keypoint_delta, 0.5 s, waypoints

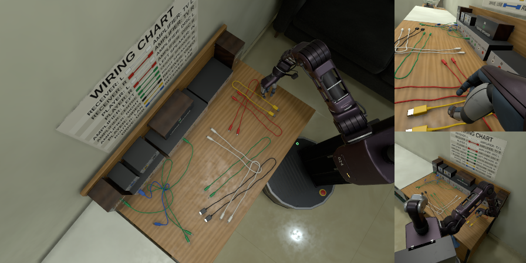R 350 1152 474, 14 87 -48, -96 0 -28, 13, tips 13 21 104, 13 57 106, 6 36 62, -9 34 55, -18 32 50. Base. Camera 1240, 0 97 24, 100 0 0

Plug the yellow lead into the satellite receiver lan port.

R471514443545500550571500526t500500500i500500500m500500500r500500500l500500500 B500500500
